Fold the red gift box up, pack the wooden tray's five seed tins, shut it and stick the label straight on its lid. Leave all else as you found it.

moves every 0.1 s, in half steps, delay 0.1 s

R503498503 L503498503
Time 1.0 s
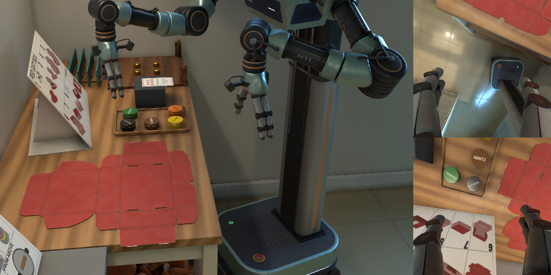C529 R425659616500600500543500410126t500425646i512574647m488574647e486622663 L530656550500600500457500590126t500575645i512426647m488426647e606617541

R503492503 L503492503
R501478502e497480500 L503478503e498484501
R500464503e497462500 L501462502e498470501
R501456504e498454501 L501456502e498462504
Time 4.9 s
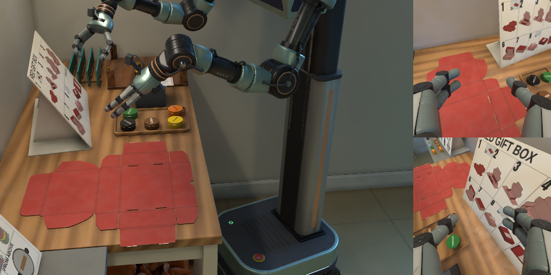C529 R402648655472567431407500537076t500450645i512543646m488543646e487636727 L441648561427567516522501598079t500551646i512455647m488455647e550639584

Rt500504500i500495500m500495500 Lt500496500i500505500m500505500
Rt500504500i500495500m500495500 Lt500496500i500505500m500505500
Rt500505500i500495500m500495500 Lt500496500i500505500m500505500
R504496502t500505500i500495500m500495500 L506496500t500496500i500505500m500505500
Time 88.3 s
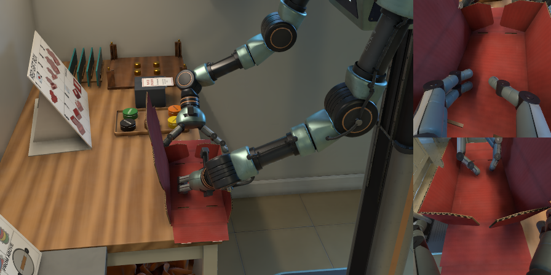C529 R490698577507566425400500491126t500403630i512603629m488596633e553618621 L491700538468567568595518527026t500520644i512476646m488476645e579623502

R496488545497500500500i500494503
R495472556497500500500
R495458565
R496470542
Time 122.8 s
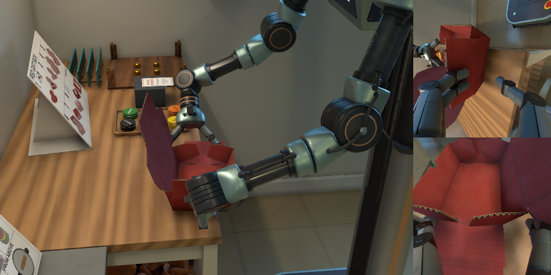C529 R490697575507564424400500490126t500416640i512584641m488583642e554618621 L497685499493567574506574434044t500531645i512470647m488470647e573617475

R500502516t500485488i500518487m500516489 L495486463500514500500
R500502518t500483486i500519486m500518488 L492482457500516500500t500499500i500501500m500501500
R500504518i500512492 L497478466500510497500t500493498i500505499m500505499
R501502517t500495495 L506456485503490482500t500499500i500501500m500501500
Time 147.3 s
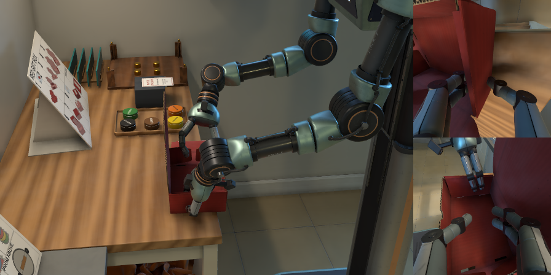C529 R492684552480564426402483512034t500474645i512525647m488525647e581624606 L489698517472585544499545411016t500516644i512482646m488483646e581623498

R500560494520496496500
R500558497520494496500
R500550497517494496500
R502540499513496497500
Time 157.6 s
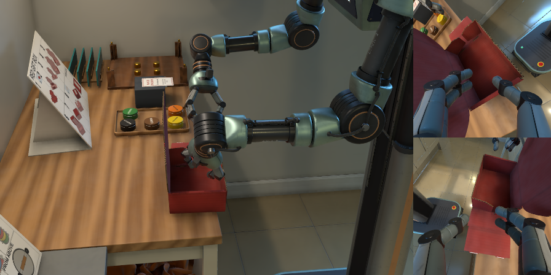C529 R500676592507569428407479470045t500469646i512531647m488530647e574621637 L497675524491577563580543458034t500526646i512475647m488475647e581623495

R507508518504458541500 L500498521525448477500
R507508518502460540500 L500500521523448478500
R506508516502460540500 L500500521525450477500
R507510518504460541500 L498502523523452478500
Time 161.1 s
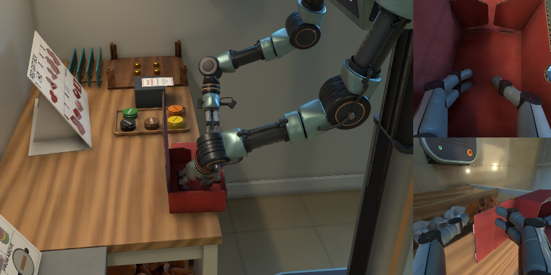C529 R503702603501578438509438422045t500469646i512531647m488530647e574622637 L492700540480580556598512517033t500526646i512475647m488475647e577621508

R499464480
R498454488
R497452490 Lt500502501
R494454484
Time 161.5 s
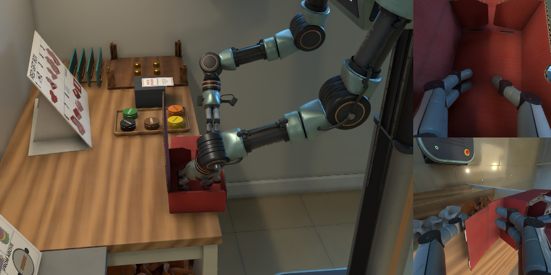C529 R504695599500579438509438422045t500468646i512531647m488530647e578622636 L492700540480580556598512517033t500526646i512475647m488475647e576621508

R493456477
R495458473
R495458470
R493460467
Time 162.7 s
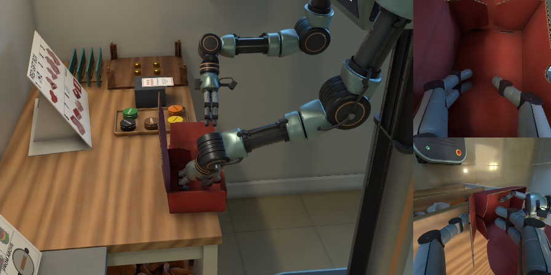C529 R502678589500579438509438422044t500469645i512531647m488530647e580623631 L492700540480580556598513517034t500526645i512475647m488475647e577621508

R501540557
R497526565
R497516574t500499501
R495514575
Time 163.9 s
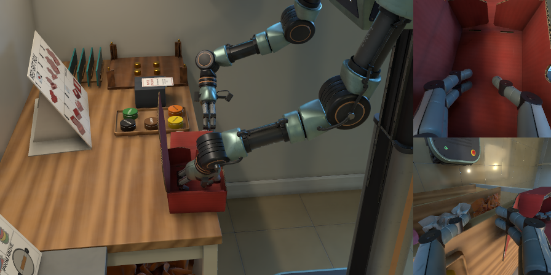C529 R501700613501578438509438422044t500469646i512531647m488528647e571619642 L492700540480580556598512517034t500526646i512475647m488475647e577621508

R481462437498500494500m500507501 Lt500503501
R469456442499502493500m500507501 Lt500504501m500501499
R467456449498500491500 Lt500505501
R470460452492500494500m500501500
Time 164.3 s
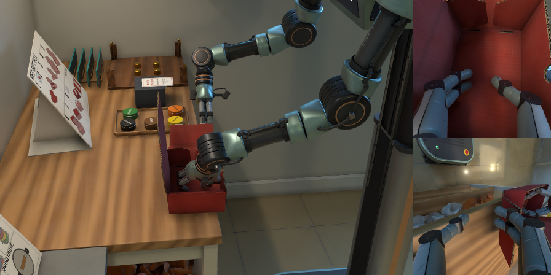C529 R498692602502577436507436423044t500469646i512530647m488530647e571621638 L492700540480580556598513517033t500525645i512475647m488475646e577621508

R473464449486500496500m500501500 Lt500504502
R475468445482500497500
R476476444483500499500 Lm500500501
R484484443486500499500
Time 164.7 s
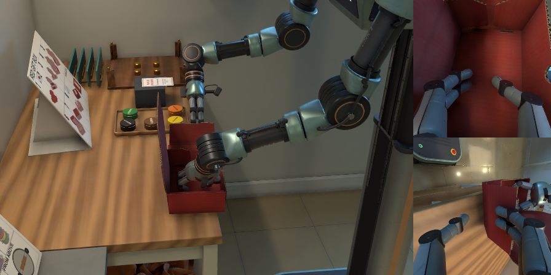C529 R492684591505571430505430429045t500469646i512530647m488531647e565620632 L492700540480581556598512517033t500525645i512475647m488475646e576621508

R493492445492500499500 Lt500505503
R500498445494500500500
R502504446
R501508452506500500500
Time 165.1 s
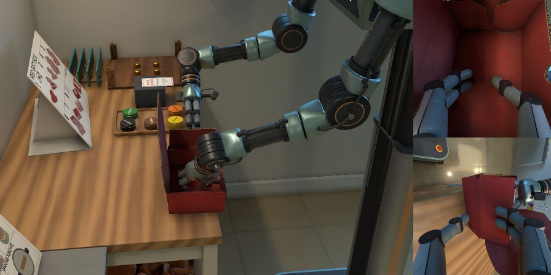C529 R490682579506565424505424435045t500469646i512530647m488530647e562621626 L492700540480580556598512517033t500525645i512475647m488475646e577621508

R502510462516500500500
R502508477514500501500 Lt500506502
Rm500501500
hold
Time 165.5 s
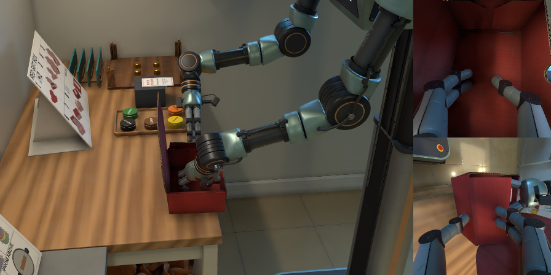C529 R491683572505570429505429430044t500469646i512530647m488530646e564622619 L492700540480580556598512517033t500525646i512475647m488475647e576621508

hold
R498504488511500501500t500502499i500499500m500499500
R496508480524500501500t500509498i500494499m500494499 Lt500506502
R489510481530500501500t500519494i500486497m500486497
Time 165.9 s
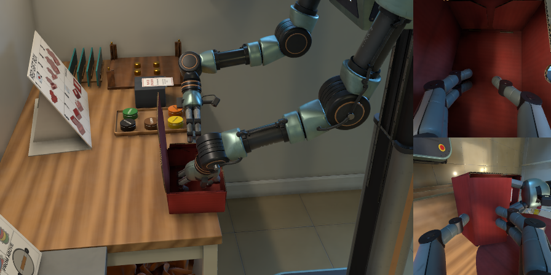C529 R491684571505573431506431428044t500469646i512530646m488531646e564622618 L492700540480581556598512517033t500526646i512475647m488475647e576621508

R483514489531500503500t500525491i500481495m500480495
R479516491528500505500t500515495i500489497m500489497
R478516490523502509500t500509499i500495500m500496500 Lt500507502
R483520489519502516500t500501501i500502502m500503502 Lt500508502
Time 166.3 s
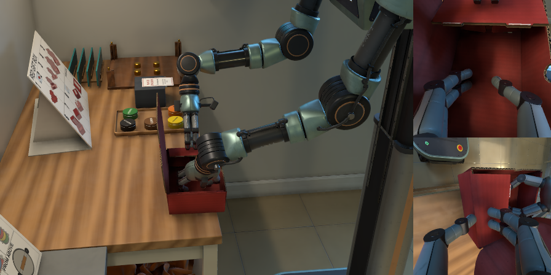C529 R489687570504586449507448415016t500483642i512516643m488516643e563621609 L492700540480581556598513517032t500525645i512475647m488475647e576621508

R485524489514502522500t500496502i500505502m500506502
R487526490511502525500 Lt500509502
R489532493509500523500t500498501m500504501
R487534498507500520500t500498501i500499501m500503501
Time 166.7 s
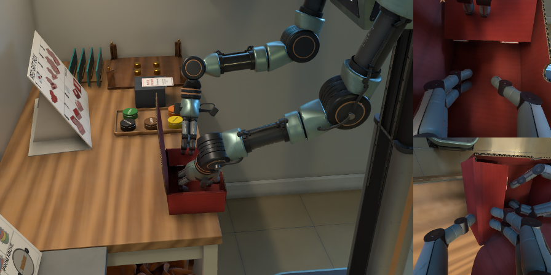C529 R485690569490590458512459410026t500480644i512524645m488521645e567622605 L492700540479580556598513517032t500524645i512475647m488475647e576621508

R489530499504502517500 Lm500500501
R492516499502502512500t500499501i500499501 Lt500509502
Rm500501500
Rt500499500
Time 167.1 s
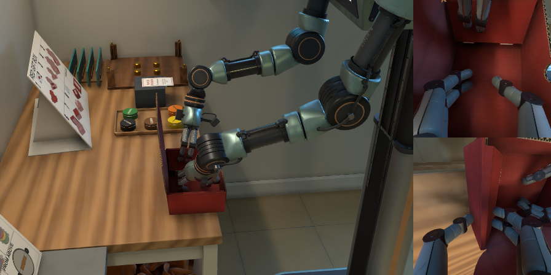C529 R483695568480589460516463409031t500477645i512526646m488523646e571622604 L492700540479580556598513517033t500526645i512475647m488476647e576621508

R498502501501500502500m500501501 Lm500498501
Rt500503499i500497499m500499500
R498506504t500509497i500492498m500494498
R498508507497498500500t500510497
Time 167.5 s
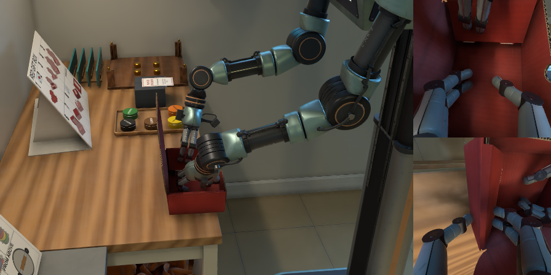C529 R483695568479589461516463408032t500476645i512526647m488524646e571622603 L492700540479580556598514518033t500526645i512475647m488476647e577621508

R498508510t500509498i500491498m500494499 Lm500497501
R498508510494498500500i500490498m500494499
R499508508492498499500t500506498i500489497m500492498 Lt500507503
R501508507489498499500t500506498i500489497m500491498
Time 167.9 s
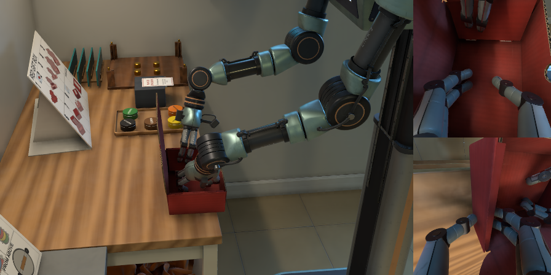C529 R483697570479588458517461409020t500484643i512522646m488520645e570623606 L492700540479580556598514518033t500526645i512475647m488476647e577621508

R501508507492498499500t500507498i500489497m500491498 Lm500496501
R499506508494498500500i500489497m500490498
R501506507496498498500t500507499i500488497m500489497
Rt500507498i500486496m500487496
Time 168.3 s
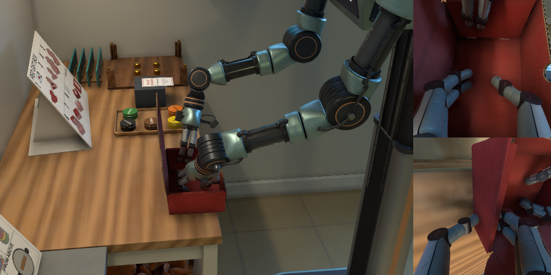C529 R483697571480585452519455412016t500487642i512521646m488519646e569623609 L492700540479580556598513517032t500525645i512475647m488475647e577621508

Ri500485495 Lt500509502
Rt500508497i500484494m500486495 Lm500497500
Ri500483494m500485495
Rt500509496m500484494
Rt500510496i500482493 Lm500498501
Lt500510503
Rt500511495i500481492m500483493
R501502504
R500498503500498500500t500512495i500480492m500481493
R500494503t500513494i500479492
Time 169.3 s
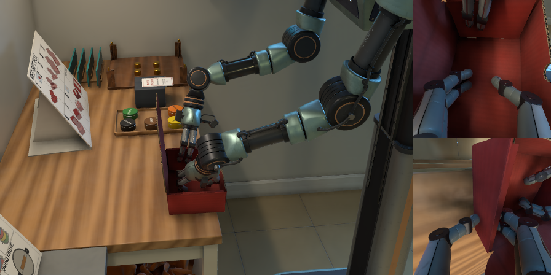C529 R483697571481585451519454413015t500488642i512520646m488519646e568623609 L492700540479580556598513517033t500525645i512475647m488475646e576621508

R498490501500498500500
R498488501500496500500t500516493i500479491m500481492
R498486501
Rt500521490i500478490m500480492
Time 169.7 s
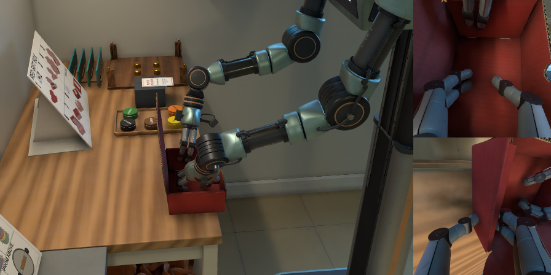C529 R483697570482585451520455413014t500486643i512518646m488516646e569623609 L492700540480580556598513517033t500525645i512475647m488475646e577622508

Rt500523489
Rt500524488i500480491m500482492
Rt500525487i500480491m500482492
Rt500525486m500483492
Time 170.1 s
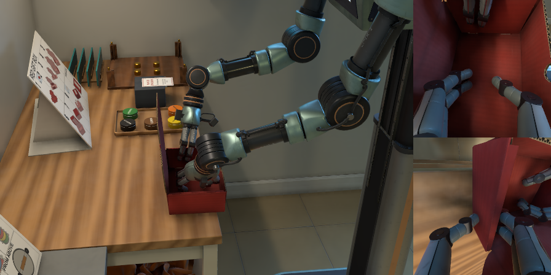C529 R483696571482586452521455413005t500488643i512511644m488511644e569623609 L492700540480580556598513517033t500526645i512475647m488475646e577622508

Ri500481491m500482492
hold
R499492498
R499498498t500526485i500480490m500481491
R500504500 Lm500497501
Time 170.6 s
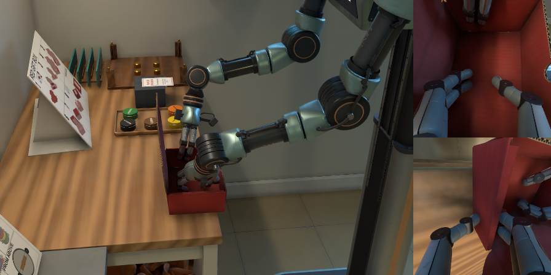C529 R483696571482585451521455413005t500488643i512511645m488511645e569623609 L492700540479580556598513517033t500526645i512475647m488475646e577622508

R502508499
R502512499
R502512499
hold
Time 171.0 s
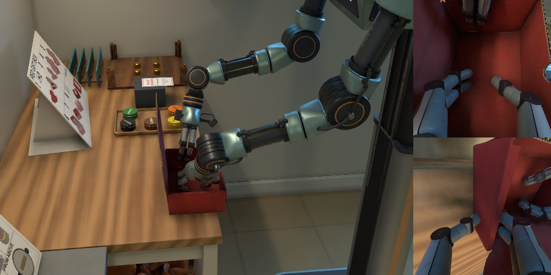C529 R482697571481585451521455413005t500489643i512511645m488511645e568622609 L492700540479580556598513517033t500525645i512475647m488474647e576621508

Lm500499501
hold
L508516501
L507504496501498502500
L508484494507494502500t500511502m500499500
Rt500524487m500480489 L507452489515492506500m500501499
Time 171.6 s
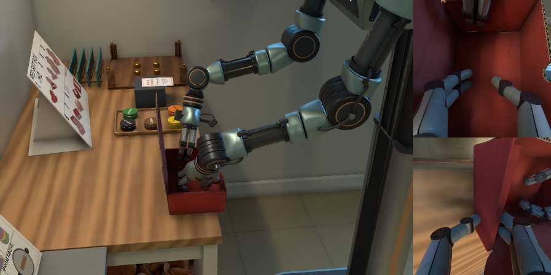C529 R482697571481585451521455413004t500490642i512511645m488511645e568623609 L492700540478580556597514518034t500526646i512475647m488473648e577622508

L502420487523492512500t500501500
R508506501 L502408487527492514500t500494499
R508504501 L502410490527492511500t500492499
R507504502 L498428494519494507500t500494499
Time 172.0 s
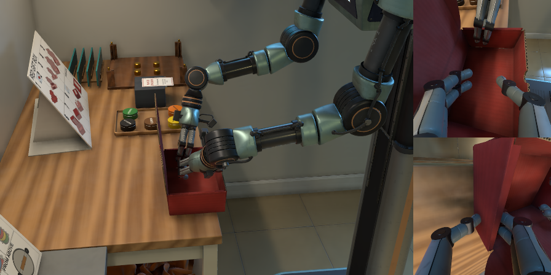C529 R481697570481585451521455413004t500490642i512512645m488512645e568623609 L492686537470570565595516526040t500532647i512475647m488475647e587624505

R504502507 L495446497510496505500t500497499
R495500522 L490452498505496503500
R487502534 L492458499503496500500
R483502538500498500500 L496474501
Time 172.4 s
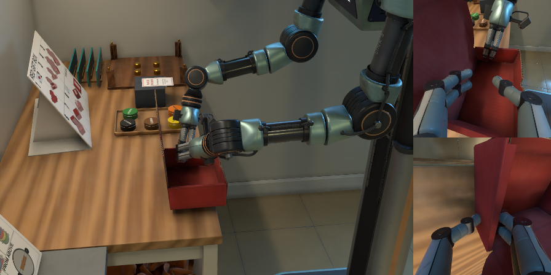C529 R481697572482585451521455413004t500490643i512511645m488512645e567622610 L491673536465562570593518532034t500526646i512475647m488475647e590625503

R481502540
R481502537 L501498502501500502500
R483502535500498500500
R481500537
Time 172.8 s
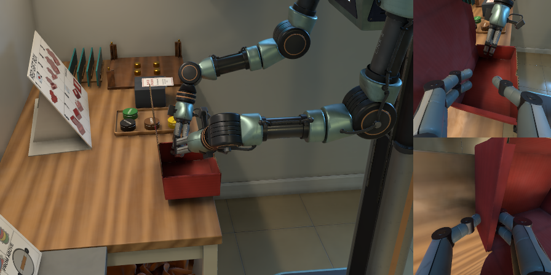C529 R477697580482585451522455414004t500491643i512511645m488511645e562621615 L490669536464562570593517533034t500526646i512475647m488475647e590624503

R481502537
R481502537
R483502538500498500500
R481502537
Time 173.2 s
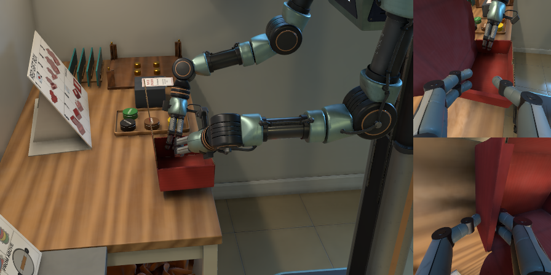C529 R472697587483585451522454414004t500491643i512511645m488511645e557619620 L490669536464562570593517533034t500526646i512475647m488475647e590624503

R482502534
R491500521
hold
hold
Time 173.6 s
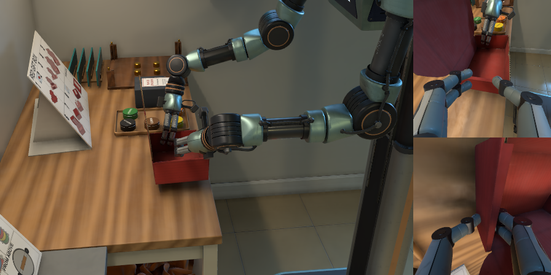C529 R468697594483585450523454414004t500490643i512511645m488511645e552617624 L490669536464562570593517533034t500526646i512475647m488475647e590624503

hold
R503502497506500500500
R505502496511500501500
R503502495513500502500t500523487i500478489m500480491
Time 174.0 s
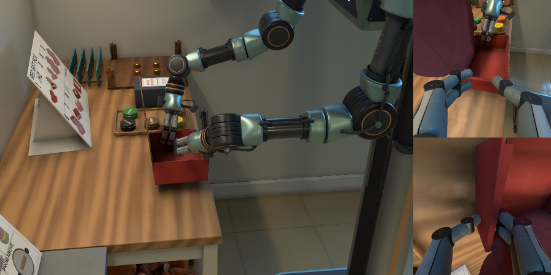C529 R468697594483586452523456413004t500491643i512511645m488511645e553617623 L490669536464562570593517533034t500526646i512475647m488475647e590624503

R503502495511500501500
R505504496511500501500
R505504496511500501500
R503504497508500501500
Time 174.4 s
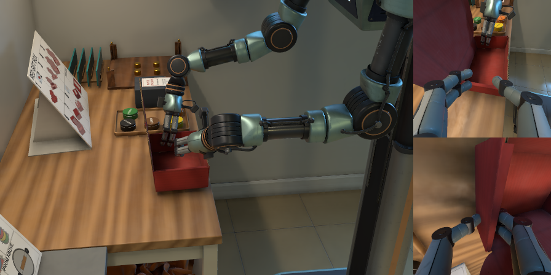C529 R468697593482590459524464410004t500491643i512511645m488512645e554618620 L490669536464562570593517533034t500526646i512475647m488475647e590624503

hold
hold
R503504500t500518491i500483492m500484493
Rt500506497i500494498m500494498
Rt500499500i500501500m500501500
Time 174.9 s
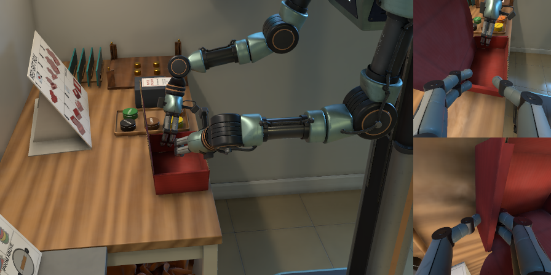C529 R468697593481591463524467408004t500491643i512512645m488512645e555619619 L490669536464562570593517533034t500526646i512475647m488475647e590624503

Rt500498500i500502500m500502500
Rt500497500i500502500m500503500
Rt500496501i500503500m500503500
Rt500490501i500508500m500507500
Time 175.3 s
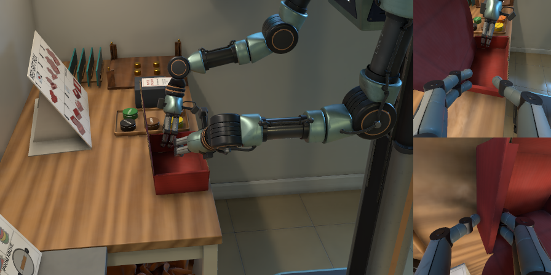C529 R468698593482591463524467408010t500488643i512515645m488515645e555619619 L490669536464562570593517533034t500526646i512475647m488475647e590625503

Rt500490502i500508501m500507501
Ri500505501
Rt500496501i500502501
hold
R502494499497498500500
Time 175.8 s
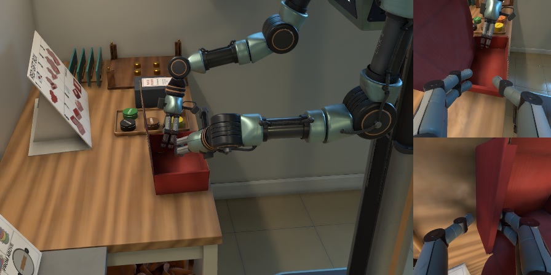C529 R469697593481591463524467408028t500478645i512522646m488522646e555619619 L490669536464562570593517533034t500526646i512475647m488475647e590625503

R501486502495498497500
R501474504491498492500
R501462504487498488500
R512460505494498484500
